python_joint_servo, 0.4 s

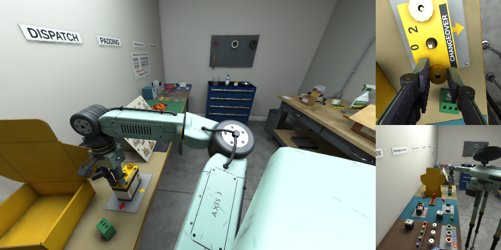R joints 82 111 -74 117 116 -95 106, 603 -130 120, -1 0 -100, -93 -38 1, 23. Torso joints 620. Base. Camera 216 -68 525, 57 -65 -50, -75 -66 0
arm.servo_j([1.438, 1.930, -1.289, 2.037, 2.020, -1.651, 1.850])
arm.gripper.move(0.023)
torso.move(0.620)
base.move(0.000, 0.000, 0.000)

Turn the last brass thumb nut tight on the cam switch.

arm.servo_j([1.441, 1.944, -1.287, 2.032, 2.032, -1.648, 1.916])
arm.gripper.move(0.013)
